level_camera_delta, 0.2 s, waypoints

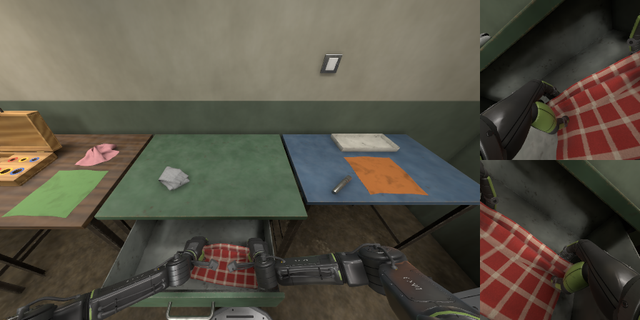R 47 755 250, -9 100 3, 0 -3 100, 25, tips 15 27 124, 24 67 125, 6 66 125, -10 41 64, -22 39 59. L -153 757 257, 9 100 4, 0 4 -100, 25, tips 15 -27 124, 24 -67 126, 6 -67 125, -10 -40 65, -21 -39 59. Base. Head 0 41. Camera 1413, 0 66 75, 100 0 0

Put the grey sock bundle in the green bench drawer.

R501500504502500500501t500500500i500500500m500500500r500500501l501500499 L500499505502500501499t500500500i499499500m500500500r500500502l500500500 B500500500 E503500
